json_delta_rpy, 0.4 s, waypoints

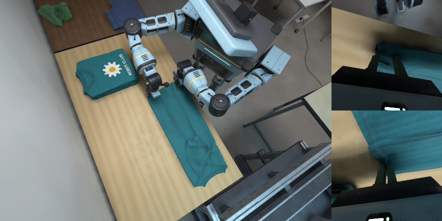R 462 -196 24, -1 0 -100, 43 90 0, 6. L 271 -119 18, 1 1 -100, 42 91 1, 36. Base. Camera 832 48 1005, -33 -11 -94, -60 79 12

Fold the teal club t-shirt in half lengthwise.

{"right": {"position": {"x": 0.0, "y": 0.1, "z": 0.3}}, "left": {"position": {"x": 0.3, "y": 1.0, "z": 13.6}, "grip": 0.38}, "base": {"forward": 0.1, "left": 0.1, "turn_left": 0.0}}
